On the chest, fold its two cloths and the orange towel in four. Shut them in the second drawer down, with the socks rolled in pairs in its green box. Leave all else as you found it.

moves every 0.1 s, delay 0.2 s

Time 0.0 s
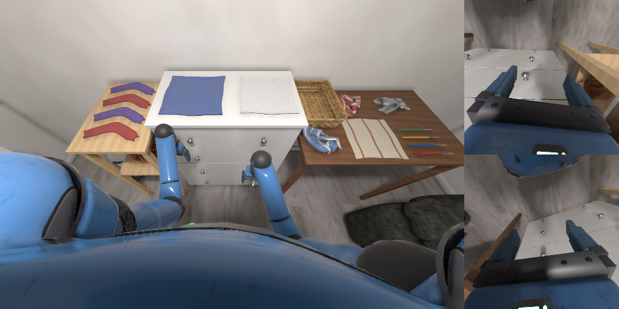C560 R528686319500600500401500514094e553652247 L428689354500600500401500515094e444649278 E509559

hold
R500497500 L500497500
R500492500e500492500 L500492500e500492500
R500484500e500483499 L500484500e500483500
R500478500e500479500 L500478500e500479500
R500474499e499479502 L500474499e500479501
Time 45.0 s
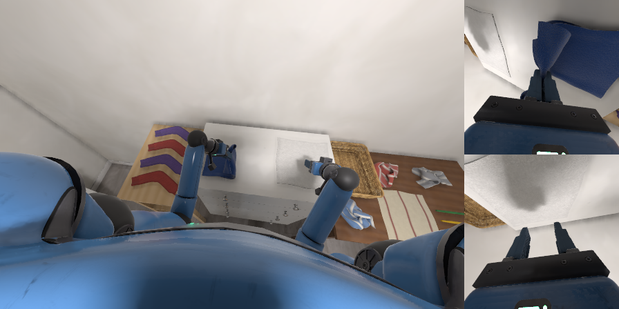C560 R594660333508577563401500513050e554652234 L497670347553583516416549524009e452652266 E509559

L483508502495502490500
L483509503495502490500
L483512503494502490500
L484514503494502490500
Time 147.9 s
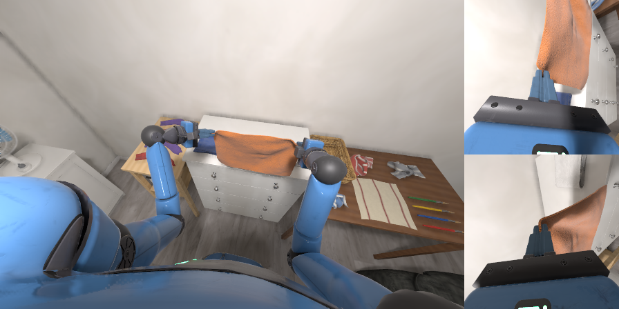C552 R568615354510553584490585448003e559651260 L480615371576541551490585448003e445649286 E511552

hold
hold
hold
hold
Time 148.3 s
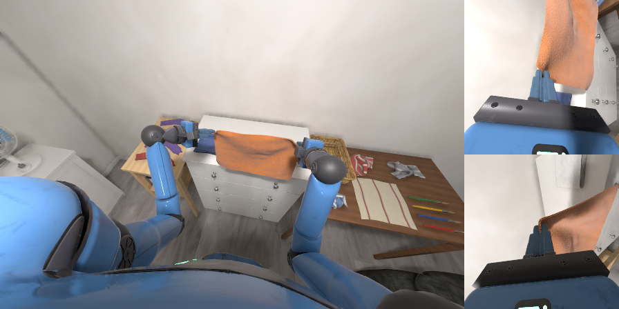C552 R568615354510553584490585448003e559650261 L480615371576541551490585448003e445649287 E511552

hold
hold
hold
hold
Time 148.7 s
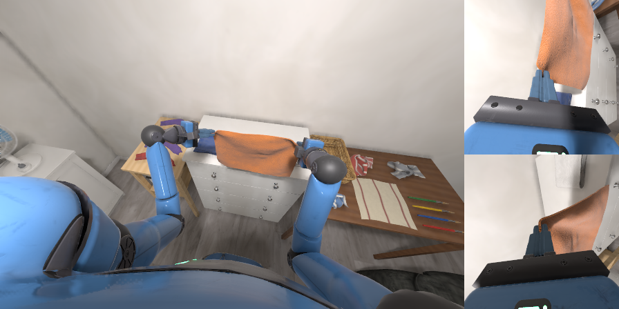C552 R568615354510553584490585448003e559650261 L480615371576541551490585448003e445649287 E511552

hold
hold
hold
hold
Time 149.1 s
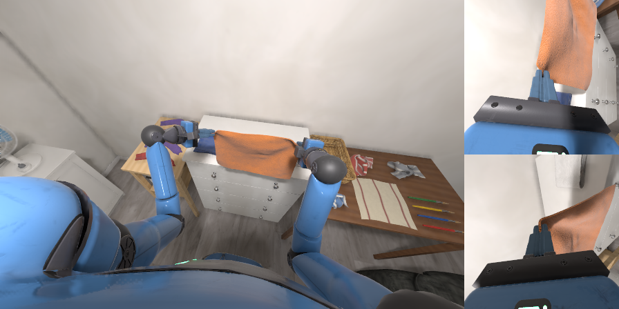C552 R568615354510553584490585448003e559650261 L480615371576541551490585448003e445649287 E511552

hold
hold
hold
hold
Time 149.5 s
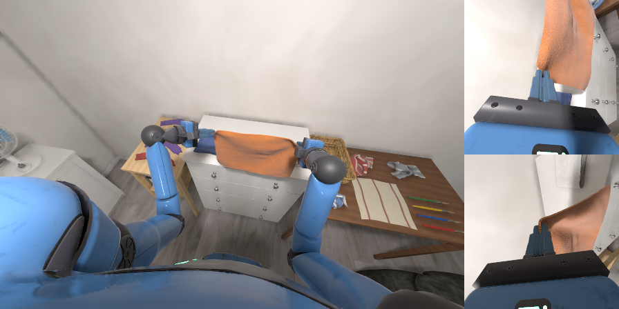C552 R568615354510553584490585448003e559650261 L480615371576541551490585448003e445649287 E511552

hold
hold
hold
hold
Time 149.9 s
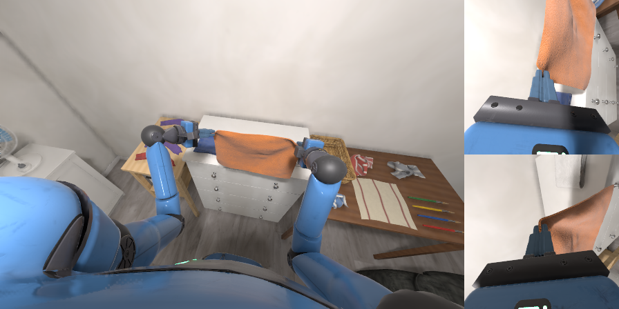C552 R568615354510553584490585448003e559650261 L480615371576541551490585448003e445649287 E511552

hold
hold
hold
hold
hold
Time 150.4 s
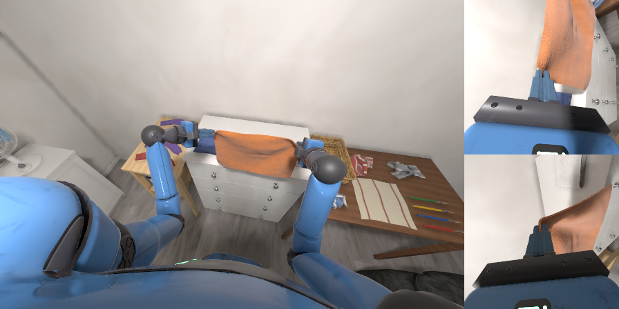C552 R568615354510553584490585448003e559650261 L480615371576541551490585448003e445649287 E511552

hold
B501500500
B504500500
B508500500
B513500500
B518500500
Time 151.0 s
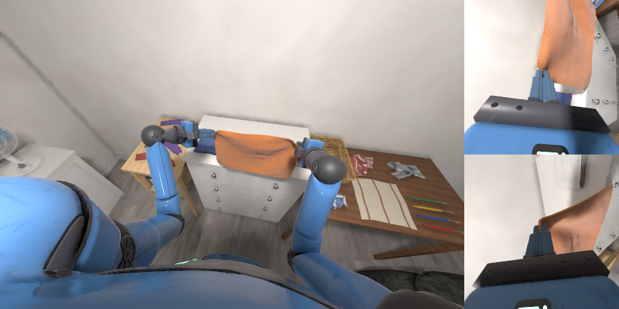C552 R568615354510553584490585448003e559651262 L480615372576541551490585448003e445649288 E511552

B522500500
B525500500
B528500500
B531500500
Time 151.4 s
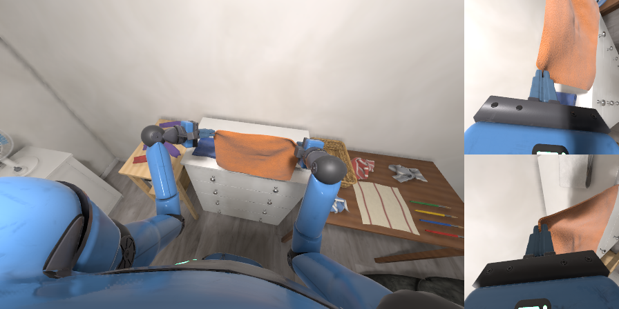C552 R568615354510553584490585448003e559651261 L480615372576541551490585448003e445649287 E511552

B533500500
B534500500
B536500500
B536500500
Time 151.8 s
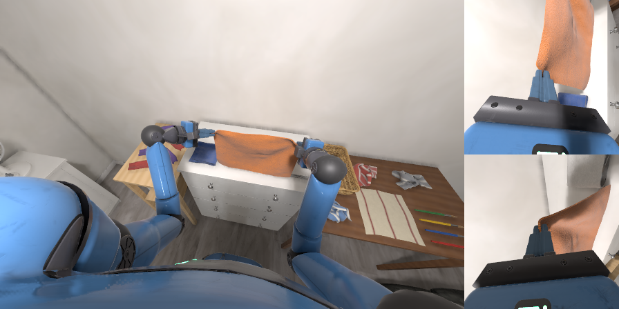C552 R568615354510553584490585448003e559650263 L480615371576541551490585448003e446649289 E511552

B535500500
B534500500
B532500500
B529500500
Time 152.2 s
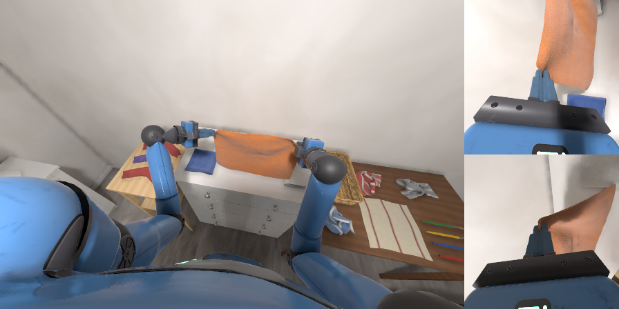C552 R568615354510553584490585448003e559650260 L480615371576541551490585448003e445649286 E511552

B527500500
B524500500
B520500500
B515500500
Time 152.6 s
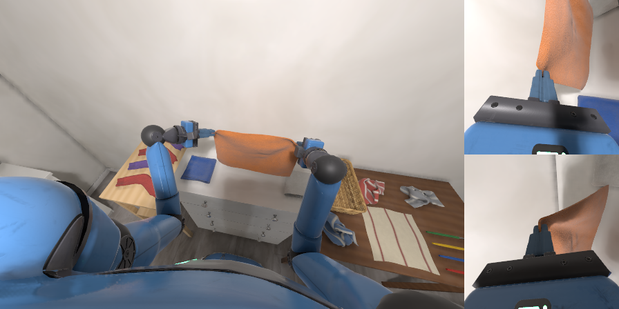C552 R568615354509553584490585448003e559650260 L480615371576541551490585448003e445649286 E511552

B511500500
B506500500
hold
hold
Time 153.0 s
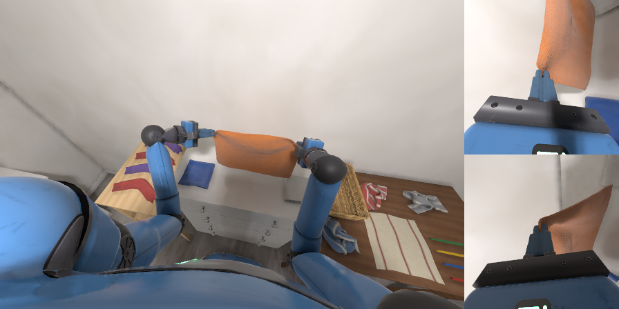C552 R568615354509553584490585448003e559650260 L480615371576541551490585448003e445649286 E511552

hold
hold
hold
hold
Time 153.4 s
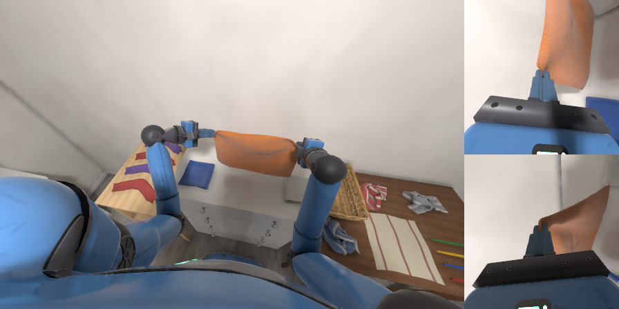C552 R568615354510553584490585448003e559650261 L480615372576541551490585448003e445649287 E511552

hold
R501500505499500500500 L500500505499500500500
R503501511497500500500 L500501511497500500500
R505503517496500501500 L500503518496500501500
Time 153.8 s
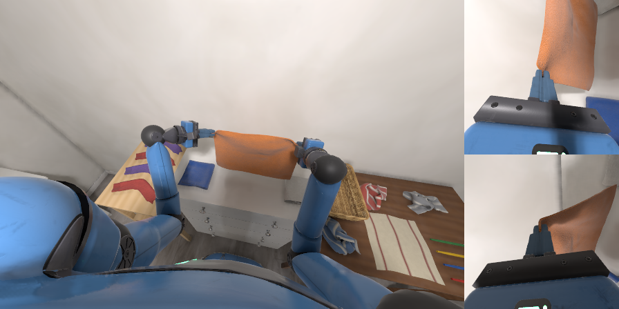C552 R568615354510553584490585448003e559650260 L480615371576541551490585448003e445649286 E511552

R505506522495500501500 L501507523495500501500
R505511523494500501500 L503512523495500501500
R504515521495500501500 L504515521495499502500
R504516519496500501500 L503516519496499501500
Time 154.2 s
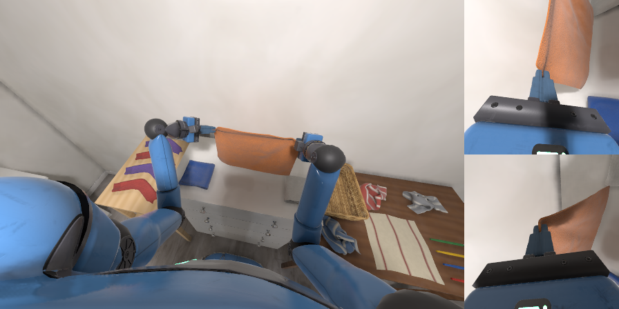C552 R570617362509558581489581443003e560648268 L481617379575545548489581443003e445646294 E511552

R504515518496500501500 L503515518496500501500
R504514519497500501500 L504513520497500501500
R505513522497500500500 L504512522497500501500
R505512523497500500500 L504512524497500501500
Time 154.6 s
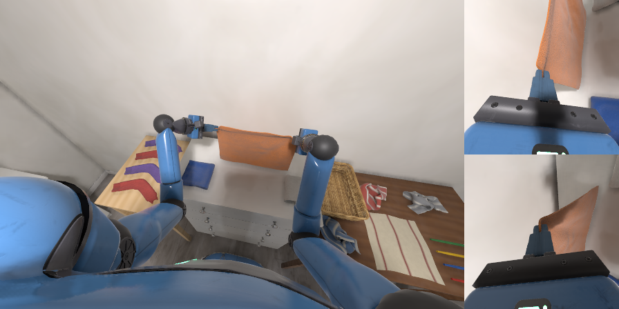C552 R572624371508564576488576437003e561645273 L482624388575549545488577437003e446643298 E511552

R505511523497501500500 L504512524497499501500
R505512522497501501500 L504512522497499501500
R505512521497500501500 L504513521497500501500
R505514519497500500500 L504514520497500501500
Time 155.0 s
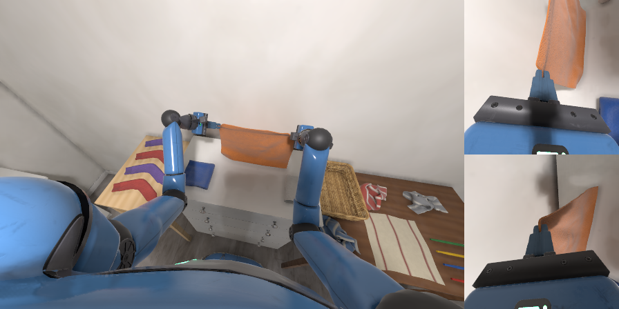C552 R574630381508568573487573433003e562642278 L484630399574552543487573433003e447639305 E511552

R504515519498500500500 L504515519
R503517518498500501500 L503517518498499501500
R503518518497500501500 L503519518497499501500
R504519518497500500500 L503518518497500500500
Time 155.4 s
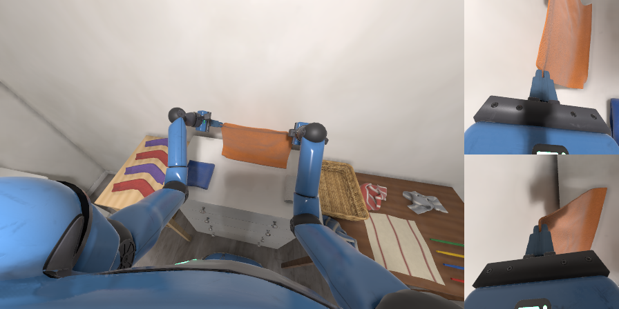C552 R576636391507571570486570430003e563639284 L486636408574554540486571431003e447635311 E511552

R504518517497500500500 L503519517497500500500
R503519516 L503519516498499501500
R503519516498500500500 L503519516498499501500
R503520515 L503520516498500501500
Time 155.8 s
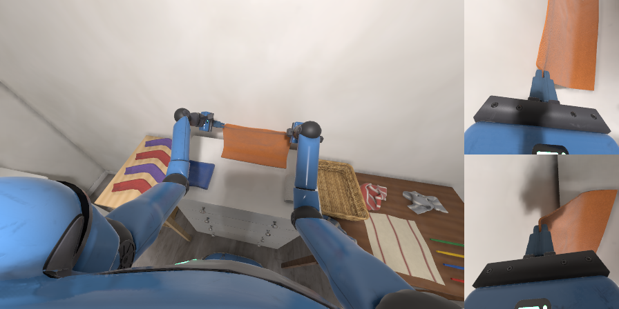C552 R578646400506574567486567427003e564635289 L488646417573557538486567427003e448629317 E511552

R503519514499500500500 L502519515
R502517511499500501500 L502516512499500501500
R502511507499500501500 L501511508
R501506503499500500500 L500506503499499500500
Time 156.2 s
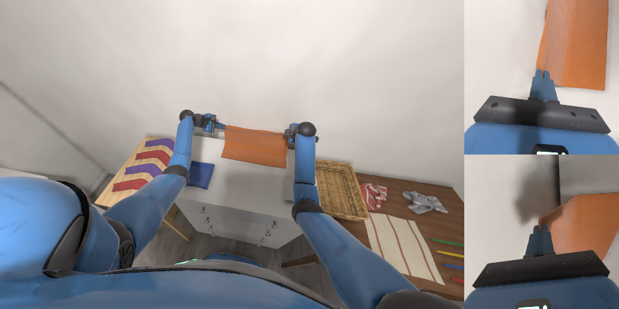C552 R579654406506576565486565426003e565633292 L489654423573558536485565426003e449624322 E511552

hold
hold
hold
hold
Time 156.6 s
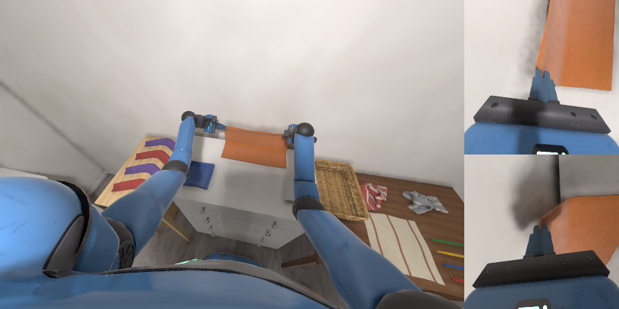C552 R579658408505576564485564425003e565631293 L490657426573558536486564425003e449621324 E511552

hold
hold
hold
hold
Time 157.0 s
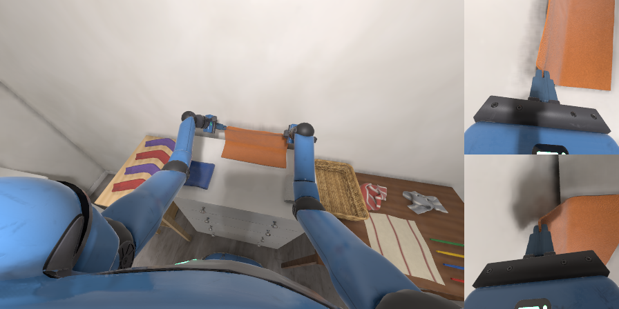C552 R579657408505576564485564425003e565631293 L490657426573558536486564425003e449622324 E511552

R500501495501500500500 L499501496
R500504491502500499500 L499504493
R500509487504500499500 L498508489
R499511485505500499500 L497510486
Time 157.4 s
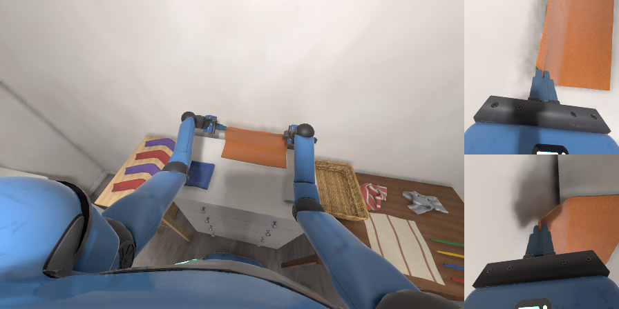C552 R579658407505576565485565426003e565632292 L490658424573559536486564425003e449622324 E511552

R499512483505501499500 L497512484501501500500
R499512483504501499500 L497512483502501500500
R499513484503500499500 L496513484503500500500
R499513484503500499500 L496514484503500499500
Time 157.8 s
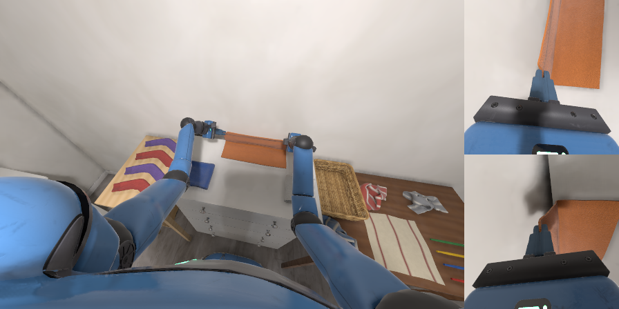C552 R579664399507570571486571431003e563641281 L488664418573558537485566426003e448630316 E511552

R499514484503500499500 L496514485503500499500
R499515485503500499500 L496514486503500500500
R499515485504500499500 L496515486503500500500
R499515486504500499500 L496516486503499499500
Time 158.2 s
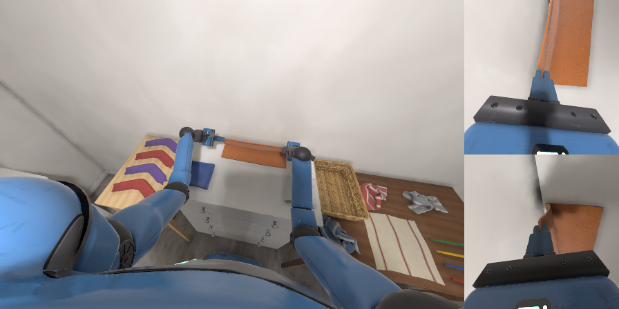C552 R578669393507567574487574434003e562645274 L487669412573555539486569429003e448636310 E511552

R499516486503501499500 L497516487503499499500
R500516487503501499500 L497515488503500500500
R500513490 L497513491503500500500
R500509493502500499500 L497509494
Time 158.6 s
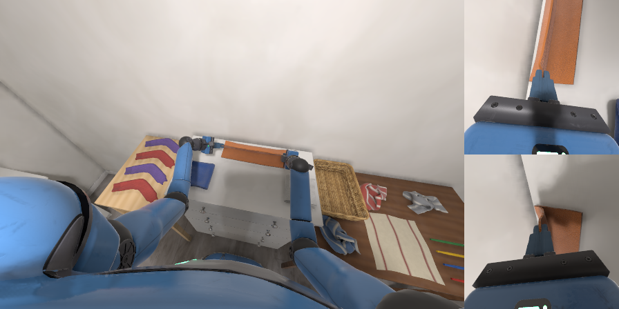C552 R577676387508564577488577437003e561649265 L486676406574553542487572432003e448641302 E511552

R501505497 L498505497
hold
hold
R501499500
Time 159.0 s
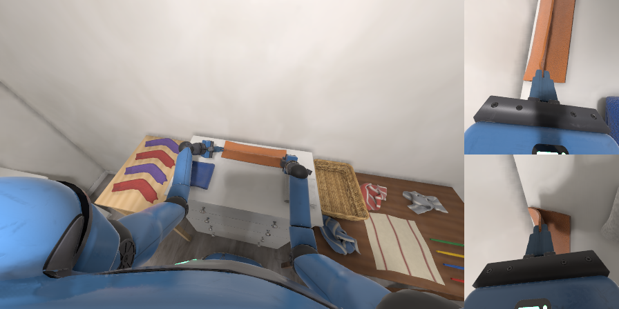C552 R577680384508562578488579439003e560651260 L486680403574552543487574434003e448643298 E511552

R501499500500501500511 L499499501501500500512
hold
hold
hold
hold
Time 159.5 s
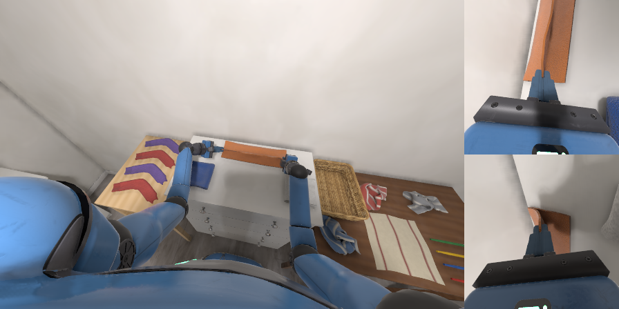C552 R577680384508562578488578439003e560651260 L486680403574551543487574434012e448643298 E511552

hold
hold
hold
hold
hold
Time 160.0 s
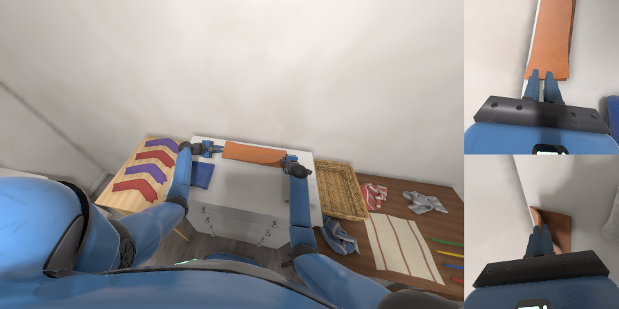C552 R577680384509562578488578439006e560651260 L485680403574551543487574434015e448643298 E511552

R500500499500500500512 L500500499500500500512
R500499499 L499499499
R500497498 L498497499
R499494494 L494495497
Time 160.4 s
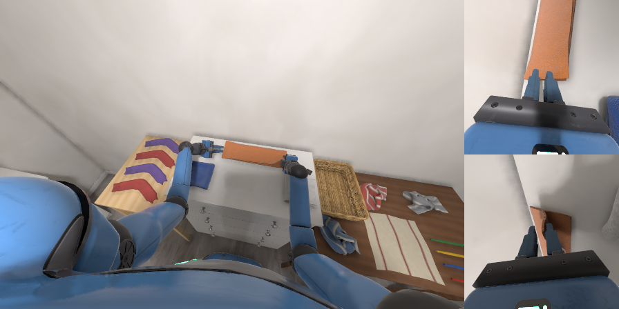C552 R577680384509562578488578439026e560651260 L485680403574551543487574434015e448643298 E511552

R499491490 L490492494
R498485485 L486487491
R498481481 L483484489
R497485486500502502500 L488487491502501503500
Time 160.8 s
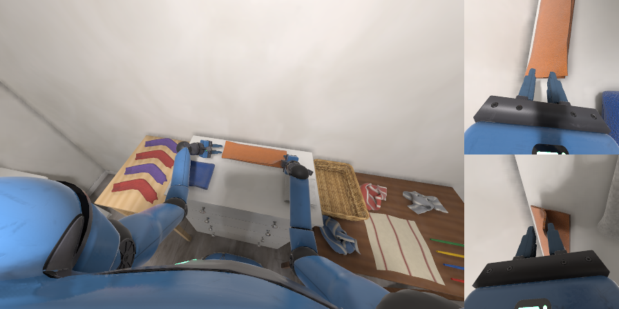C552 R577678382509562578488578439026e560651257 L483678402574551543487574434027e447644297 E511552

R496490494499505505505 L494490494504502506503
R494490497498508508500 L497490493506502508500
R493488496497511510508 L496489491508503511505
R491487495497512510500 L496487490509504512500
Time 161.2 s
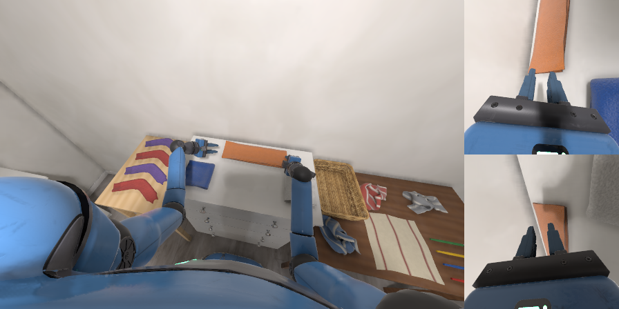C552 R575670376509563577480577439027e559652255 L477671398571554544481576438027e446647292 E511552

R490486495497512510503 L495486490510504512500
R489487496497511511500 L495487489510503512500
R489488496497511511503 L495488489509503512505
R489489497497512510500 L495488490509504512500
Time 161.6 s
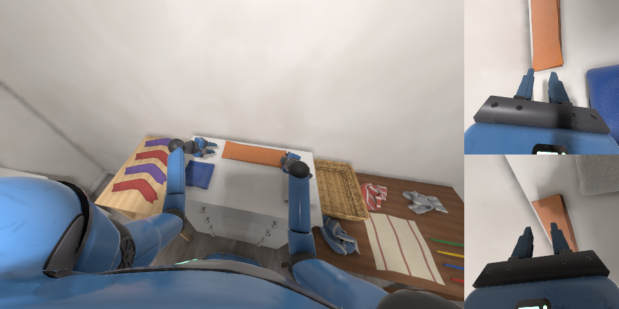C552 R571665374512568573461571441037e558652256 L476666394564559548466579449032e447648288 E511552

R488489497497512510504 L495488491509504512500
R487490497497511511500 L495489491509503512500
R487490498498511511500 L495489490509503512504
R487491498498512510500 L495488489509504512500
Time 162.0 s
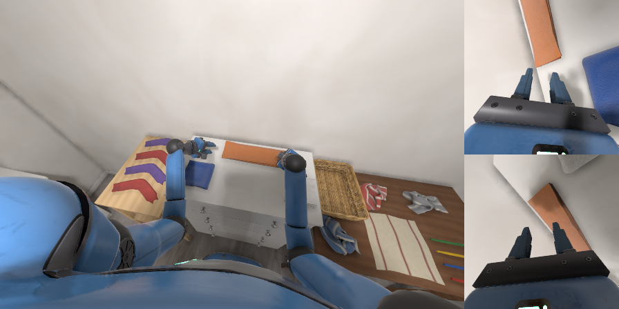C552 R566660373514573567440560447044e557651260 L473661389555563554449577462037e448650282 E511552

R487492498498513509503 L495489489508504512500
R486492499499513509500 L495490489507505513500
R485492500499513509500 L495491488506506513500
R484492500499513509500 L496491488506506513500
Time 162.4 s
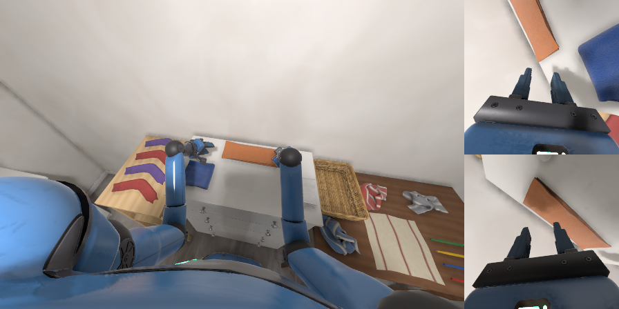C552 R560656372514577562422547459047e555649265 L471656385546565560433570476041e449652277 E511552

R484493500499513508500 L496491489506505513504
R483493500499514508500 L497491488505505513500
R481493501499514508503 L497491487505506513505
R481494502499513509500 L497491488506506514500
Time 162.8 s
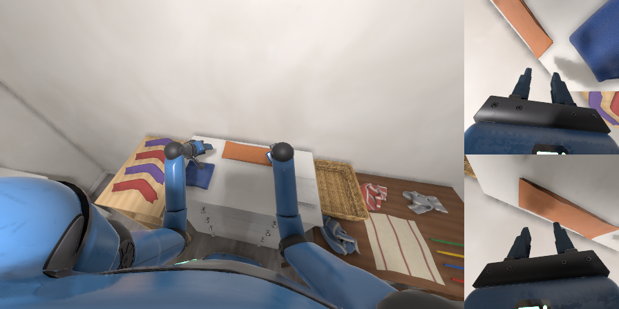C552 R554653372516580558410536476047e552647269 L469652379538568563418556488041e450653274 E511552

R481494501499513509500 L498491488506506514506
R480494502500513508500 L498491488506506513500
R479495503500513508500 L498491487506506513508
R478495503499513509500 L498492486505505513500
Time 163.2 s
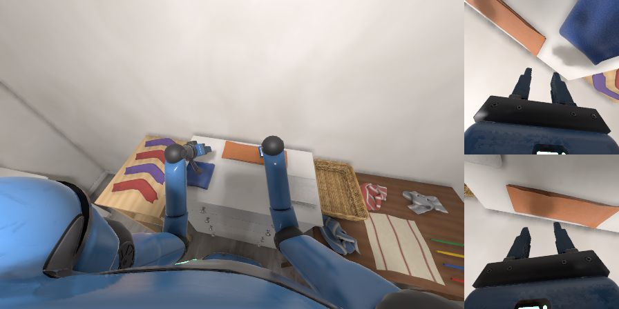C552 R545650372517583553403523496050e548644275 L468648374529570566408538500041e451653270 E511552

R479496503499513508500 L499492487505505513500
R483497502499511506500 L499493487506506513500
R487498502500507505503 L499493488506506513500
R493499501500504503500 L500494490504504511500
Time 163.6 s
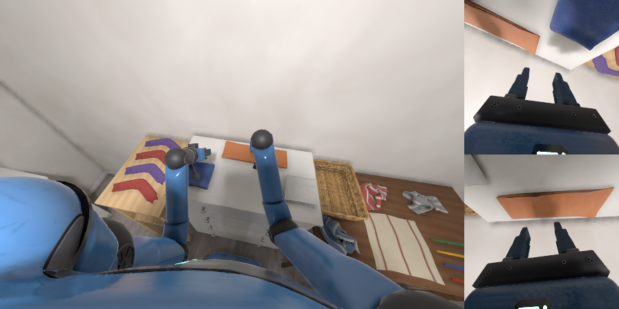C552 R536648374517585549402511516050e543641280 L467644368521569570402518511049e451654265 E511552

L500495492503503508500
hold
R500500500500499500503
R500500500
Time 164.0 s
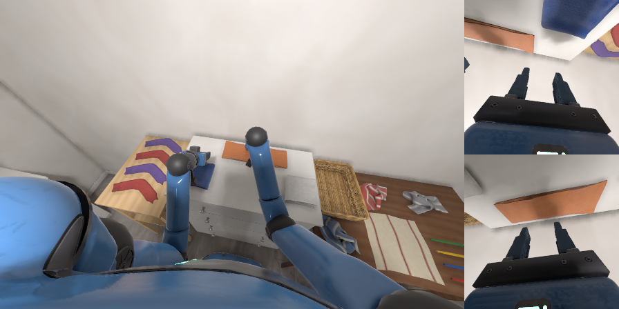C552 R532648374517586547403506524050e542639282 L467642363514567573402501519049e451655260 E511552

hold
hold
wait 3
B500503500
B501512500
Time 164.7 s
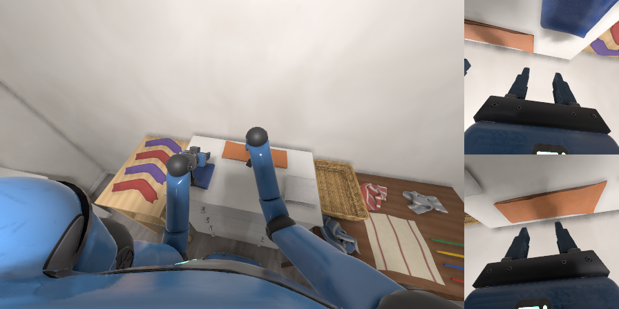C552 R532648374517586548403506523053e542639281 L467642363514567573402500519049e451655260 E511552

B502525500
B503536500
B504544500
B504549500
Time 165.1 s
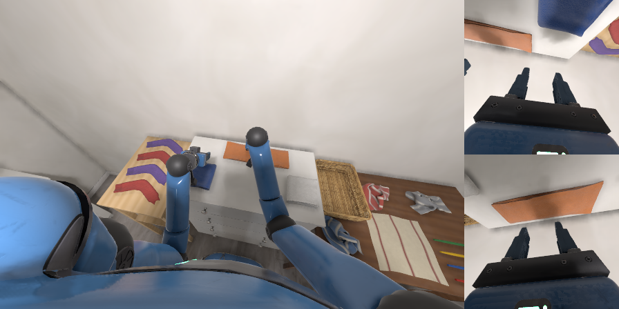C552 R531648374516586548403506523053e539640282 L466641363514567573402499519049e449655261 E511552

B504550500
B504547500
B503540500
B502530500
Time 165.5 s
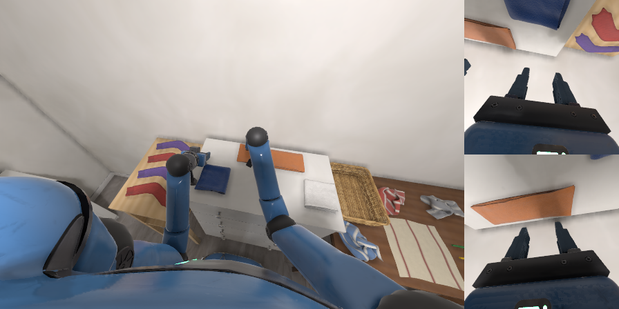C552 R533648374517586548403507523053e543639281 L467642363514567573402500519049e453655260 E511552

B502519500
hold
hold
hold
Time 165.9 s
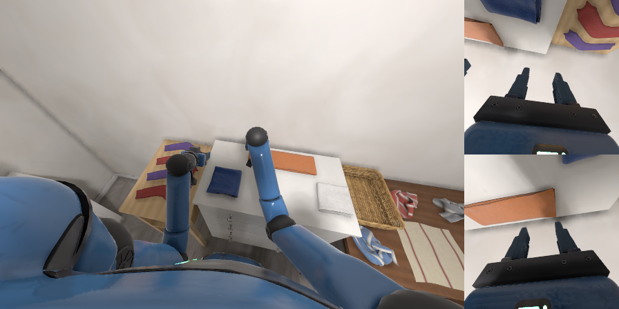C552 R533648374517586547403507523053e543639281 L467642363515567573402501519049e453655260 E511552

hold
hold
hold
hold
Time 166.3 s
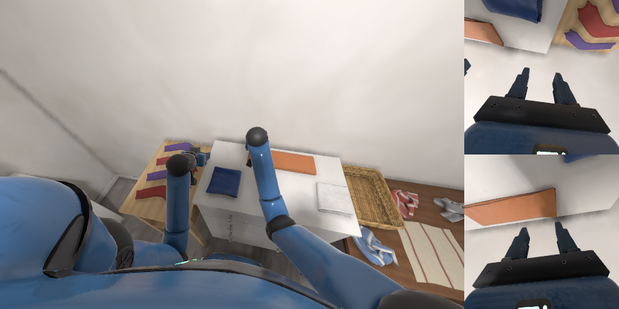C552 R532648374517586548403506523053e541639282 L466642363514567573402500519049e450655260 E511552

R500505500e500505500 L500505500e500505500
R502512499e500513500 L502512499e500513500
R502519499e500519500 L502519499e500519500
R501524500e500522499 L501524500e500521497
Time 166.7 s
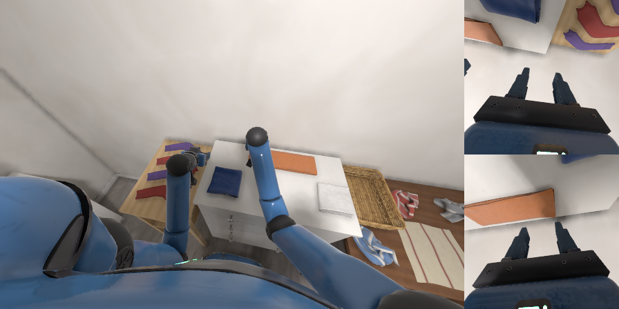C552 R532648374517586548403507523053e543640281 L467642363514567573402500519049e452655260 E511552

R499525501e501522498 L499525501e500521497
R499523500e500521499 L499522501e500520498
R499519499e500520500 L499519500e500520500
R500519499e500520500 L500519499e500520500
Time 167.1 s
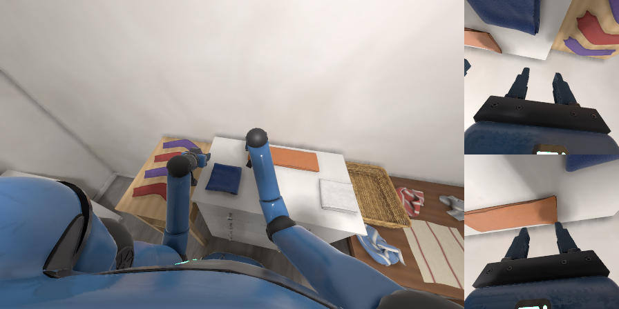C552 R532649374517586548403506523053e542640281 L467643363514567573402500519049e451655259 E511552

R501520500e500520500 L501519499e500520500
R501519500e500519501 L501518500e500520501
R500513500e499518503 L500513500e501520505
hold
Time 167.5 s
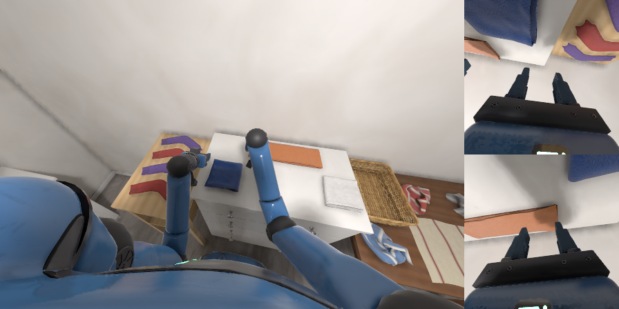C552 R532650374517586548403506523053e542640281 L467643363514567573402500519049e451655259 E511552

hold
hold
hold
hold
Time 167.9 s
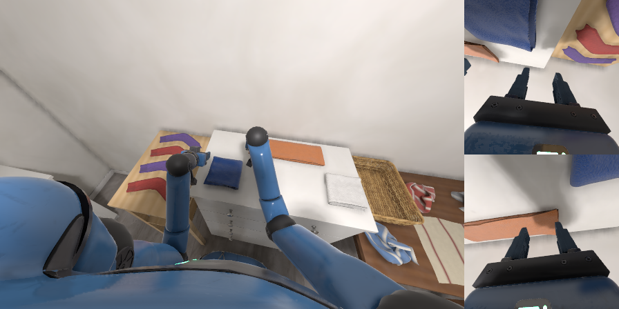C552 R532648374517586548403506523053e542639281 L467641363514567573402500519049e451655260 E511552

R500501508497500500500
R499503517494500500500
R499505525491501501500
R500507531488501501500
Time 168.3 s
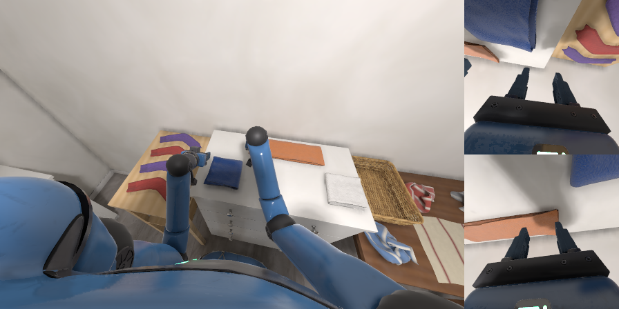C552 R532648376517587546403507523053e541638283 L467642363514567573402500519049e451655260 E511552

R500509531487500501500
R500511529488500501500
R500515526490500502500
R501519523492500502500
